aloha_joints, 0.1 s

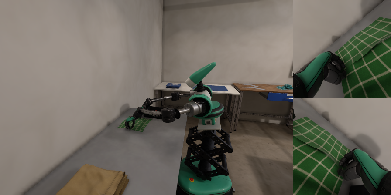R joints 91 3 -83 58 44 -63 56, 689 68 15, 5 1 -100, 99 11 5, 10, tips 15 36 123, 21 60 125, 4 63 125, -12 57 122, -28 60 110. L joints 101 56 -100 88 57 -49 53, 668 296 14, 6 1 -100, -99 -10 -7, 10, tips 16 -36 122, 21 -60 124, 4 -61 124, -13 -59 122, -28 -61 109. Torso joints 167. Base. Camera 23 1377 681, 38 -88 -29, -92 -40 -1
[1.767, 0.969, -1.744, 1.529, 1.001, -0.861, 0.922, 0.10, 0.016, -0.036, 0.122, 0.021, -0.060, 0.124, 0.004, -0.061, 0.124, -0.013, -0.059, 0.122, -0.028, -0.061, 0.109, 1.583, 0.058, -1.447, 1.013, 0.771, -1.103, 0.983, 0.10, 0.015, 0.036, 0.123, 0.021, 0.060, 0.125, 0.004, 0.063, 0.125, -0.012, 0.057, 0.122, -0.028, 0.060, 0.110, 0.167, 0.000, 0.000, 0.000]

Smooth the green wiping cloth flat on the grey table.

[1.763, 0.967, -1.746, 1.526, 0.999, -0.858, 0.923, 0.14, 0.015, -0.032, 0.123, 0.021, -0.061, 0.124, 0.004, -0.061, 0.125, -0.013, -0.056, 0.122, -0.028, -0.058, 0.109, 1.594, 0.061, -1.437, 1.022, 0.777, -1.118, 0.976, 0.13, 0.015, 0.034, 0.124, 0.021, 0.060, 0.124, 0.004, 0.063, 0.125, -0.012, 0.057, 0.122, -0.028, 0.059, 0.110, 0.167, 0.000, 0.000, 0.000]
